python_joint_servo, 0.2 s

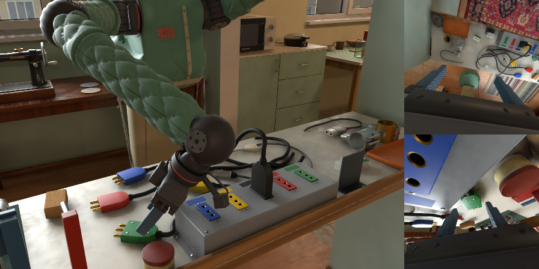R joints 96 32 -121 56 -87 100 150, 943 -475 929, -37 -44 -82, 77 -64 0, 63. L joints 120 27 -96 70 -67 106 -136, 884 148 1426, 0 0 -100, 0 -100 0, 110. Torso joints 690. Camera 1478 -676 1338, -79 48 -39, 52 85 -1
right.servo_j([1.673, 0.555, -2.119, 0.969, -1.517, 1.743, 2.622])
right.gripper.move(0.063)
left.servo_j([2.102, 0.473, -1.679, 1.213, -1.178, 1.854, -2.370])
left.gripper.move(0.110)
torso.move(0.690)

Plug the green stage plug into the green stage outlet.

right.servo_j([1.660, 0.573, -2.122, 0.984, -1.526, 1.723, 2.628])
